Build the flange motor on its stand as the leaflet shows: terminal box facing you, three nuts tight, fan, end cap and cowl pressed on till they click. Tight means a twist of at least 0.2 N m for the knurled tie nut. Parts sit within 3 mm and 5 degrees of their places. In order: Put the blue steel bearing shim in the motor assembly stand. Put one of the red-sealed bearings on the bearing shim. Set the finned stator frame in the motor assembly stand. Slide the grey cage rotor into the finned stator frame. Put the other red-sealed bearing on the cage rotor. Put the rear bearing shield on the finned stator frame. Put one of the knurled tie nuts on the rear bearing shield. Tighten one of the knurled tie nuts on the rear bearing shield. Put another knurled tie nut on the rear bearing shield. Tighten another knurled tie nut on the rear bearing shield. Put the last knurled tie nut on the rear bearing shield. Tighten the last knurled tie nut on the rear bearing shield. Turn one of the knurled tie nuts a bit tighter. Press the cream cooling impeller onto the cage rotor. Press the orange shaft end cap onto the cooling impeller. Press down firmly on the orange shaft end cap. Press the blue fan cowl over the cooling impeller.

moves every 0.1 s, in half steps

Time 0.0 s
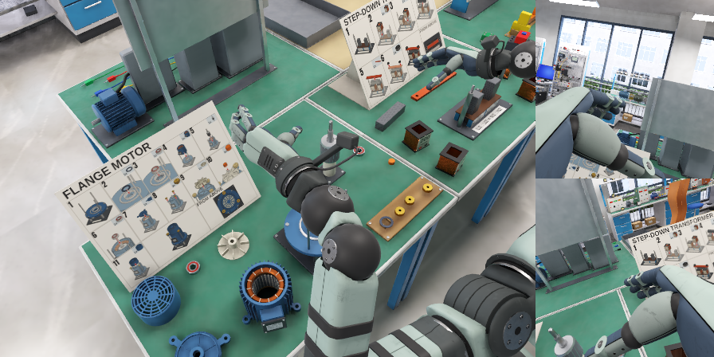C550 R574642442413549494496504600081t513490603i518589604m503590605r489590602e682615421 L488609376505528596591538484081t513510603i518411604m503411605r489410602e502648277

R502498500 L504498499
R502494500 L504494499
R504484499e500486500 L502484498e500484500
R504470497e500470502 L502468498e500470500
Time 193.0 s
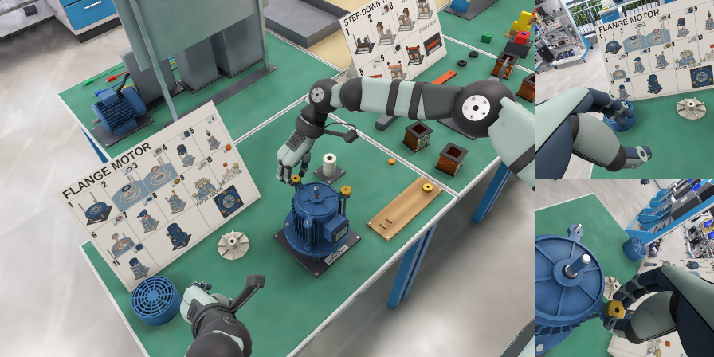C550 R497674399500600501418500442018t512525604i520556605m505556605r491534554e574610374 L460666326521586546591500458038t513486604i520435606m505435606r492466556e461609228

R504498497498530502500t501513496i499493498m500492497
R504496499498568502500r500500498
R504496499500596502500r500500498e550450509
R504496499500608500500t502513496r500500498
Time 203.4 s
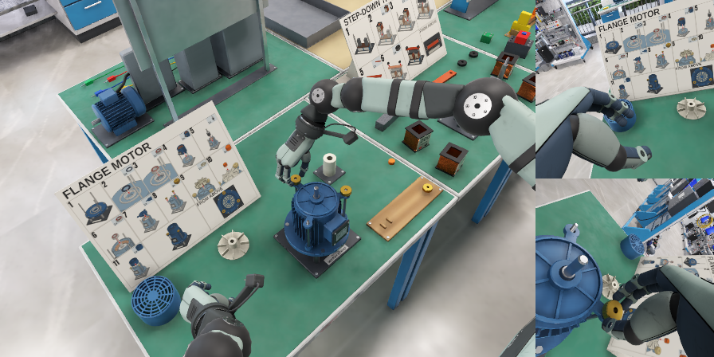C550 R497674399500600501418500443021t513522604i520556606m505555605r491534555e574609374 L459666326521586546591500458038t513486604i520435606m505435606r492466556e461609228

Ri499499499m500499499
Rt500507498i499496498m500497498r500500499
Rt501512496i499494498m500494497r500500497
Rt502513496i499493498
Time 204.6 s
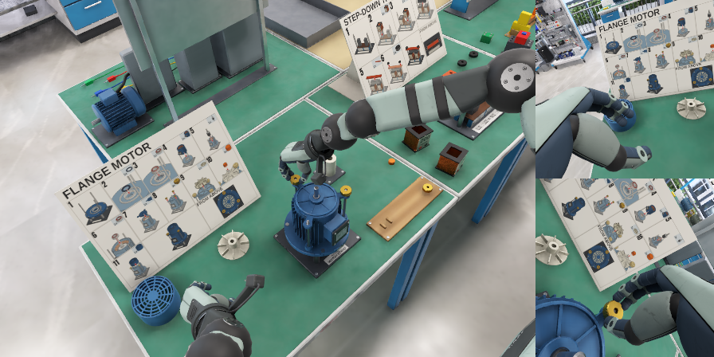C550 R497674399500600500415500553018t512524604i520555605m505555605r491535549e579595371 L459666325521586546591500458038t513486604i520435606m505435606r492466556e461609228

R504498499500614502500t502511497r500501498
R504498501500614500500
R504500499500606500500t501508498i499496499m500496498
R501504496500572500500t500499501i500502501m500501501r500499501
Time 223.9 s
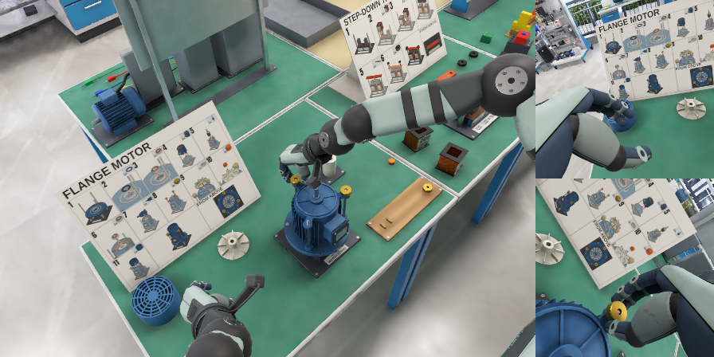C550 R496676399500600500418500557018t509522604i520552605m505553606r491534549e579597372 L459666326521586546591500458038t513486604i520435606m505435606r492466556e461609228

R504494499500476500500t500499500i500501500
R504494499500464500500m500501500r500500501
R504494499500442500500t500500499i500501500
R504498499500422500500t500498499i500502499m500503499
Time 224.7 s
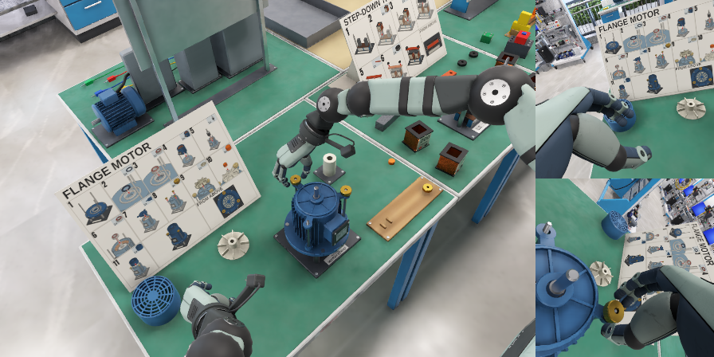C550 R496676399500600500407500463030t511518604i520560605m505560605r491534554e579605375 L460666326521586546591500458038t513486604i520435606m505435606r492466556e461609228

R504502497t502505500i499498500m500498500r500500502
R504504497500492500500t502510498i499494499m500495499r500500499
R506502497500510500500t501503500i500498500m500498500r500500501
R506498497500512500500t500499500i500496500m500496500r500500501
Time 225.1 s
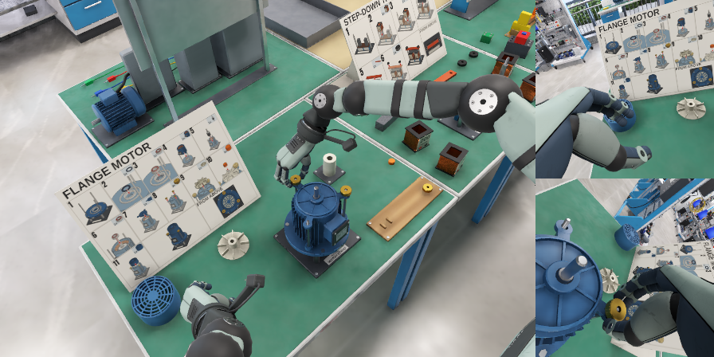C550 R496676399500600500410500456022t512522604i520557605m505557605r491534555e576608375 L460666326521586546591500458038t513486604i520435606m505435606r492466556e461609228

R504498497500512500500i500502501m500496501
R502498498500518500500
R502500500500532500500m500495500
R504498499498548502500t501508499i500495499m500497498r500500499e525484509
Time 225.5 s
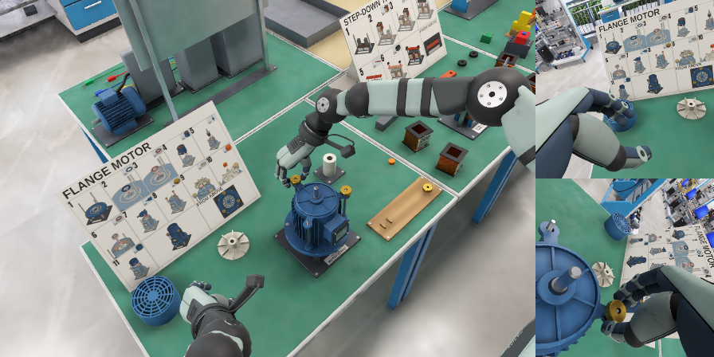C550 R496677399500600500404500473023t512519604i520558606m505553606r491534556e578605375 L459666326521586546591500458038t513486604i520435606m505435606r492466556e461609228

R504498499500556502500t502514497i500492498m500495497r500500497
R504498499500556500500
R504498497500556500500t502514496i499494498m500494497
R502496498500556500500t504516495i499493498m500492497r500500498
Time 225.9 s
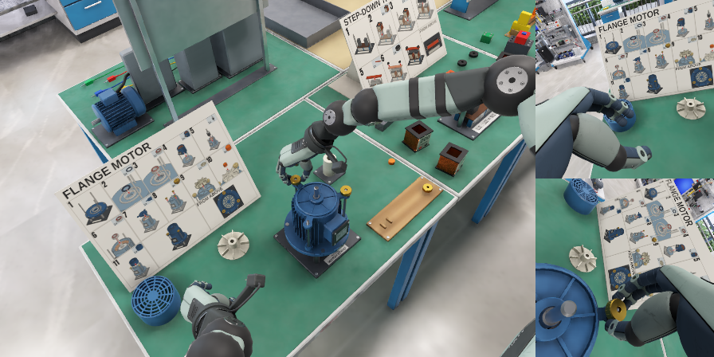C550 R496677399500600500401500514017t509523604i520554605m505552605r491534553e583601376 L460666326521586546591500458038t513486604i520435606m505435606r492466556e461609228

R501496496500556500500t506519494i498491497m499491496r500500498
R501496496500556500500t508521493i498490497m499490496r500500498
R501496494500556500500t509523492i498488496m499490495r500500498
R499496492500552502500t510523491i498487496r500500498
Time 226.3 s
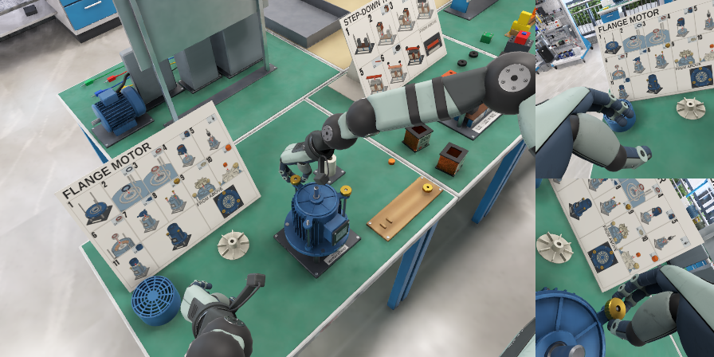C550 R497677400500600500412500548014t507525603i520554605m505550604r491534551e581598373 L460666326521586546591500458038t513486604i520435606m505435606r492466556e461609228

R499496494500534502500i497487495r500501498e480504491
Rt512523491r500501498
hold
hold
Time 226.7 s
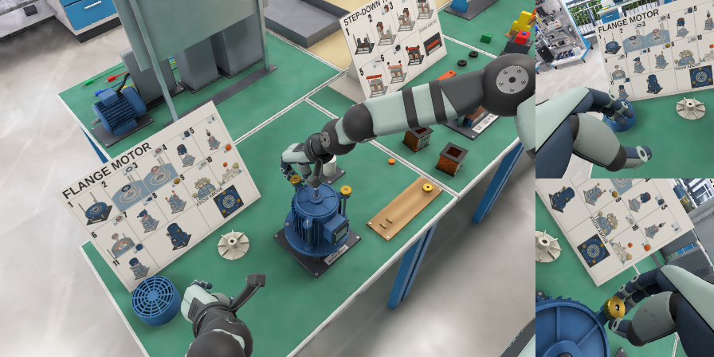C550 R497677400500600500421500561012t507527603i519554605m504548603r491535548e579598372 L460666326521586546591500458038t513486604i520435606m505435606r492466556e461609228

R502498498500500500500t513522491i498486495m500495498r500501499
hold
hold
Ri498484494m500497499
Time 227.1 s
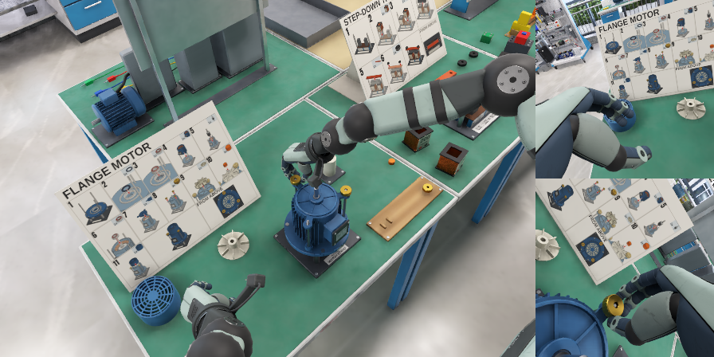C550 R498677401500600500421500561009t510528603i519555605m504544601r491536547e579598372 L460666326521586546591500458038t513486604i520435606m505435606r492466556e461609228

Rm501500500
hold
hold
R492496489500492500500t506512496i499491497
R490494485500482500500t501501500i500499500m500499500
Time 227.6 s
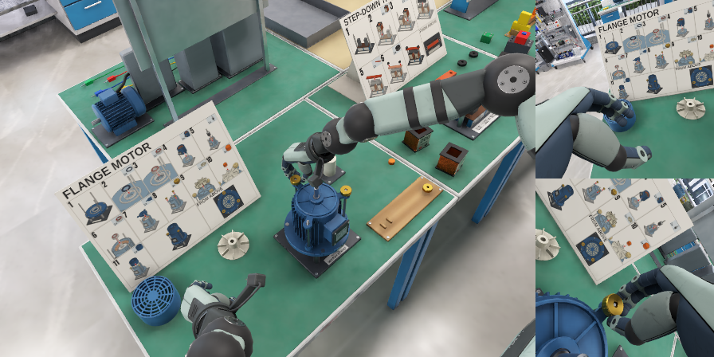C550 R498677401500600501420500560010t511527603i519555605m505545602r491536547e579598372 L460666326521586546591500458038t513486604i520435606m505435606r492466556e461609228

R490492485498472500500t500499500i500501500m499500500
R490490487498460500500m500501500
R492492487498438500500t501500500m500502500
R494494489500418500500i500501500
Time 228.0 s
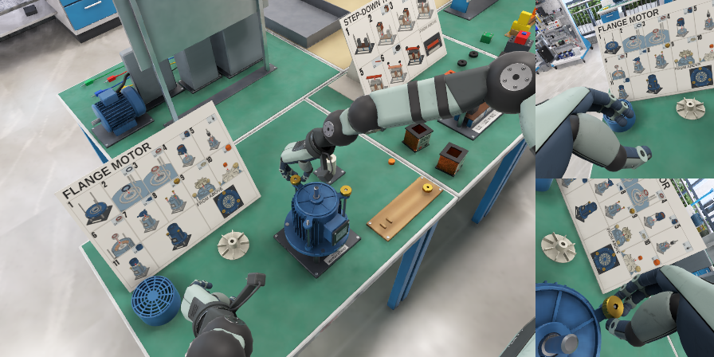C550 R497676400501600500407501536014t510524603i519557605m505545602r491536547e582599374 L460666326521586546591500458038t513486604i520435606m505435606r492466556e461609228

R494494487500408502500t501497500i500504500m500505500
R494494487500406502500t502495500i500505500m500513502r500499504
R496494484500406500500t502495501i501504500m501517503
R500496486500414500500t501498501i501500500m501515503r500499505
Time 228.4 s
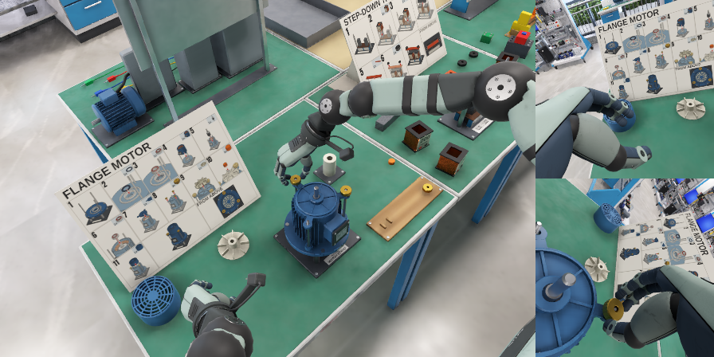C550 R496676399500600500404500471026t512520604i519562605m505556603r491535550e579605375 L460666326521586546591500458038t513486604i520435606m505435606r492466556e461609228

R503500495500452500500i501498500m501504502
R504506499500490500500t501501500i500499500m500500501r500499504
R504504499500508500500i500496500m500496500
R504500499500512500500i500495500m500495500
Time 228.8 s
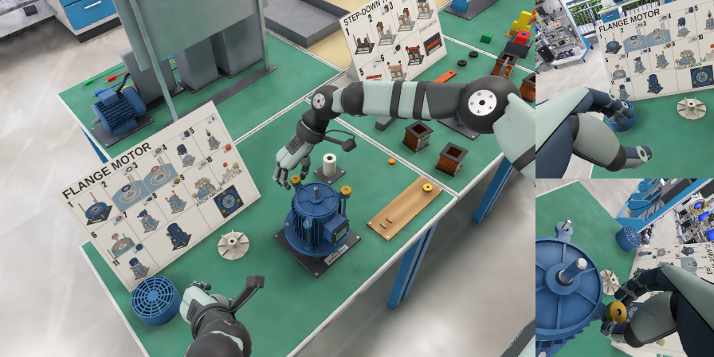C550 R496676399500600500411500454029t512519604i520560605m505560605r491534555e576608375 L459666326521586546591500458038t513486604i520435606m505435606r492466556e461609228

R504498499500512500500m500495500
R504498497500518500500i500495500m500496500
R504498499500532502500i500495500m500495500
R504498499500548502500i500495500m500495500
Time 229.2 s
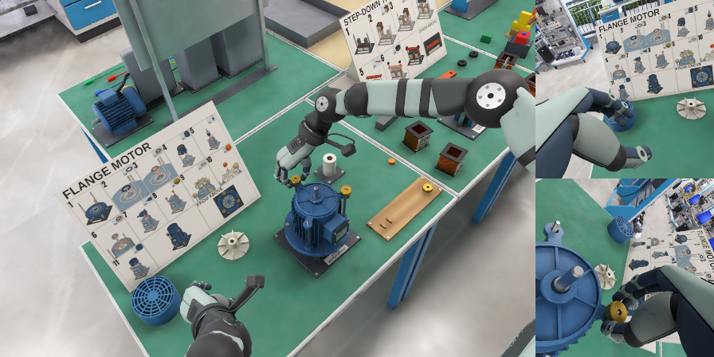C550 R496676399501600500406501465023t513519604i520554605m505555605r491534555e579605375 L459666325521586546591500458038t513486604i520435606m505435606r492466556e461609228

R504498499500556500500i500495500m500495500e521484505
R504498499500556500500t500505499i500497499m500498499
R504498501500556500500t501516496i499493497m499493496r500500498
R504498501500556500500t503526492i498489495m499488494
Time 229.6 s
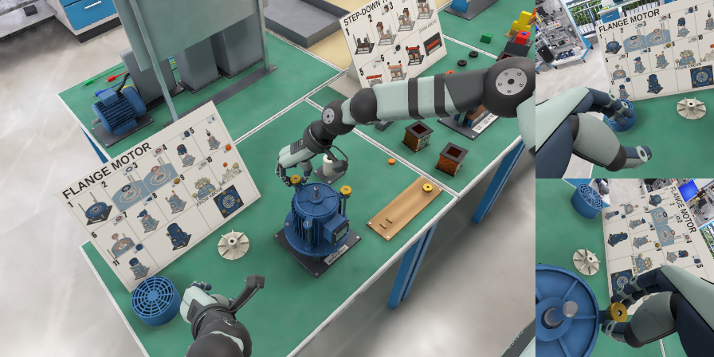C550 R496676398500600500400500509019t512521604i520551605m505553605r491534555e583601376 L459666325521586546591500458038t513486604i520435606m505435606r492466556e461609228

R504498501500556500500t504527491i497488495m499487494r500500497
R504498501500556502500t505527490i497487495m500485493
R504498501500556502500t507526490r500500498
R505498503502554500500m499484493r500500498
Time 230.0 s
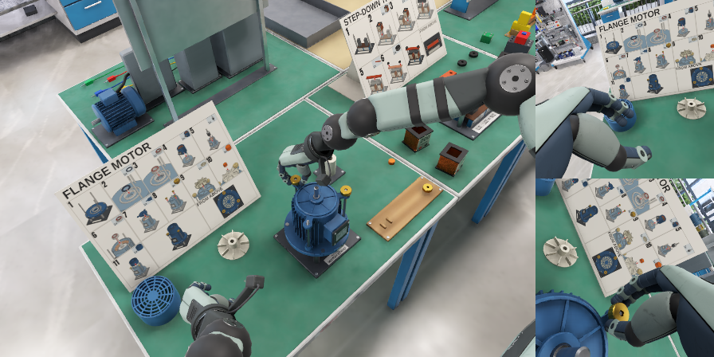C550 R496676398500600500412500547016t509523604i520549604m507554605r491534552e581598374 L459666325521586546591500458038t513486604i520435606m505435606r492466556e461609228

R505498503502534500500r500500498
R507498503500514500500
R507498505t510526490i498490496m498483492r500501498
hold
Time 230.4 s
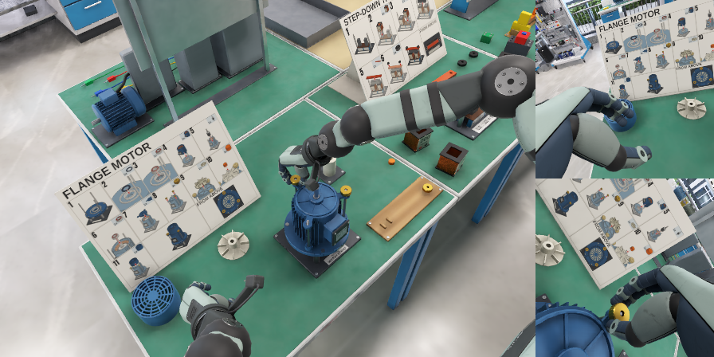C550 R496676398500600500420500560016t509523604i520548604m506554606r491534550e578598372 L459666325521586546591500458038t513486604i520435606m505435606r492466556e461609228

R504498499500500500500
Rr500501498
hold
hold
Rt510525490r500501499
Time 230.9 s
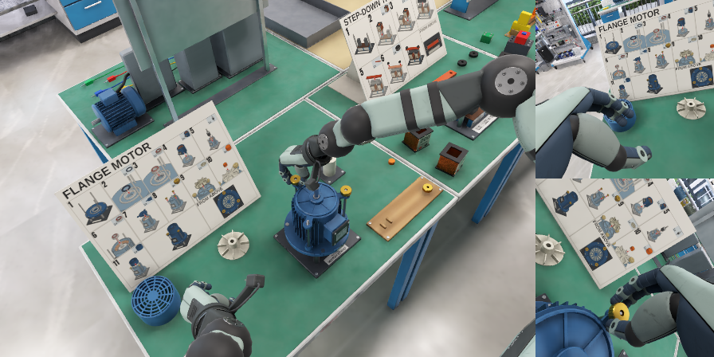C550 R496676398500600500420500560016t509523604i521549605m505554606r491536547e578598372 L459666326521586546591500458038t513486604i520435606m505435606r492466556e461609228

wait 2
Rt511526490i497489495
Rt511524491i497489496
R504498501500496500500t505512497i499495498m500492497
R507498503500490500500t499500500i501500500m500499500
R507496505500482500500t500499500i500501500m500501500
